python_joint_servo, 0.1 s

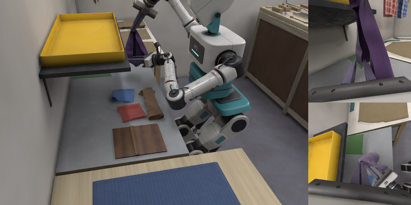R joints 145 25 -103 94 -74 105 -20, 461 -174 338, 45 -31 -84, -86 10 -50, 3. L joints 66 9 -80 115 0 -68 68, 489 -180 148, 76 -62 -21, -63 -78 0, 27. Torso joints 211. Base. Camera 657 1172 756, -19 -80 -56, -97 22 1
right.servo_j([2.532, 0.445, -1.794, 1.635, -1.288, 1.827, -0.342])
right.gripper.move(0.003)
left.servo_j([1.147, 0.152, -1.398, 2.010, 0.004, -1.181, 1.190])
left.gripper.move(0.027)
torso.move(0.211)
base.move(0.000, 0.000, 0.000)

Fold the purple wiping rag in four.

right.gripper.move(0.000)
left.servo_j([1.146, 0.145, -1.397, 1.992, 0.002, -1.169, 1.189])
